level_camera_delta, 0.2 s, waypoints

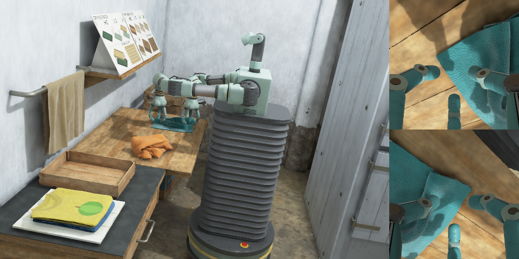R 53 728 2079, 0 100 0, 2 0 -100, 44, tips 0 -30 147, 26 15 146, -26 15 146. L -142 734 2086, 0 100 0, 12 0 99, 43, tips 0 30 147, 26 -15 147, -26 -15 147. Base. Camera 1593, 4 35 94, 99 -11 0

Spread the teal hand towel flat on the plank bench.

R499513497500500500501t500500500i500500500m500500500 L500508500500500500501t500500500i500500500m500500500 B500500500
